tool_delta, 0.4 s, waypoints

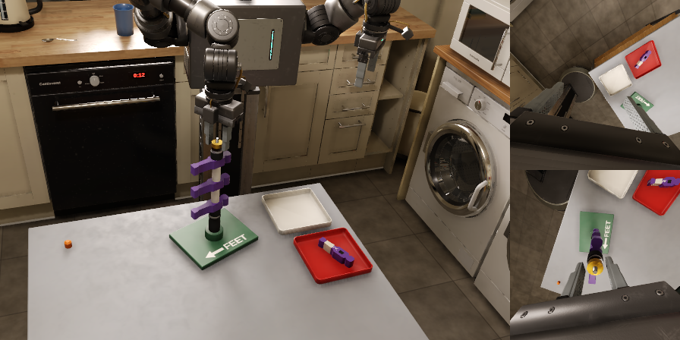R -43 720 1106, -1 100 0, 85 0 -52, 38. L 352 622 1345, 0 100 0, -44 0 -90, 110. Camera 1050, 4 58 81, 100 -7 0

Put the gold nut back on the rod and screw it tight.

R500500500500500500462 L500500500
